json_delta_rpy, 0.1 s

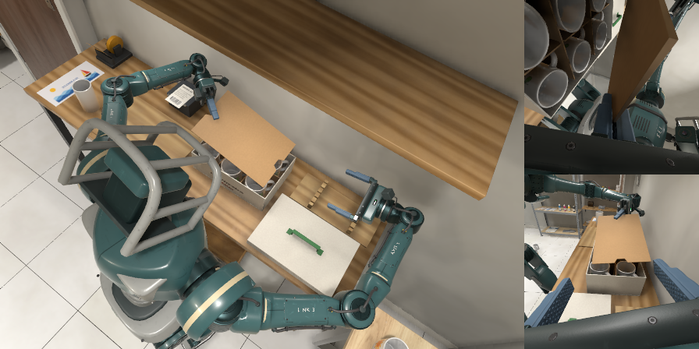R 533 -200 288, -22 95 -24, 91 28 30, 110. L 443 289 227, -32 -90 -31, -8 -30 95, 2. Base. Camera -29 -318 1149, 41 31 -86, 73 -67 11

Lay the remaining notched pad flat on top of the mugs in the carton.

{"left": {"position": {"x": -0.4, "y": 1.5, "z": -0.9}, "rotation": {"roll": -0.2, "pitch": 0.5, "yaw": 0.5}, "grip": 0.00}}
